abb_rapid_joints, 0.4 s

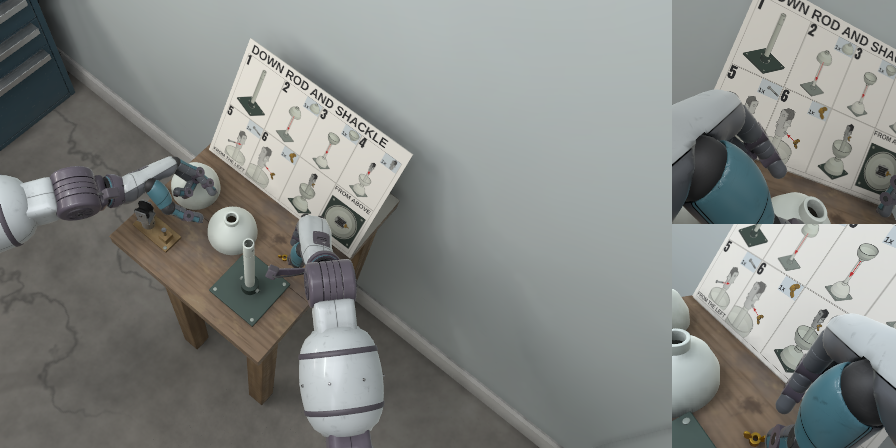R joints 66 30 -46 94 49 -60 23, 789 -19 69, -4 28 -96, 91 42 8, 5, tips 21 40 153, 24 76 155, 9 54 93. L joints 46 54 -37 108 48 -27 77, 743 190 107, 23 -81 -55, -96 -27 0, 28, tips 21 -25 153, 22 -91 155, 9 -54 93. Torso joints 466. Base. Camera 316 -287 1368, 40 16 -90, 57 -82 11
T_ROB_R: MoveAbsJ [66.0,29.6,-46.3,94.5,48.6,-59.6,23.3], vmax, fine, tool0;
T_ROB_R: g_MoveTo 5.2;
T_ROB_R: Set_thumb [21.5,39.6,153.4];
T_ROB_R: Set_index [23.9,76.1,155.0];
T_ROB_R: Set_middle [8.7,54.4,92.7];
T_ROB_L: MoveAbsJ [46.2,53.6,-36.8,108.1,47.7,-27.5,76.6], vmax, fine, tool0;
T_ROB_L: g_MoveTo 27.8;
T_ROB_L: Set_thumb [21.3,-24.6,152.8];
T_ROB_L: Set_index [22.0,-91.1,154.6];
T_ROB_L: Set_middle [8.6,-54.5,93.2];
Set_torso [465.6];
Set_base [0.0,0.0,0.0];

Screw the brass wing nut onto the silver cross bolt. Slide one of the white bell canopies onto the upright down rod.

T_ROB_R: MoveAbsJ [65.8,29.5,-46.4,94.4,47.9,-59.2,23.5], vmax, fine, tool0;
T_ROB_R: Set_thumb [21.8,39.3,153.9];
T_ROB_R: Set_index [23.9,76.3,155.1];
T_ROB_R: Set_middle [8.7,54.4,92.8];
T_ROB_L: MoveAbsJ [45.5,53.0,-36.2,107.9,46.6,-27.4,77.3], vmax, fine, tool0;
T_ROB_L: g_MoveTo 28.2;
T_ROB_L: Set_thumb [21.4,-24.5,152.9];
T_ROB_L: Set_index [21.7,-90.9,154.6];
T_ROB_L: Set_middle [8.6,-54.5,93.3];
Set_base [0.0,0.1,0.0];
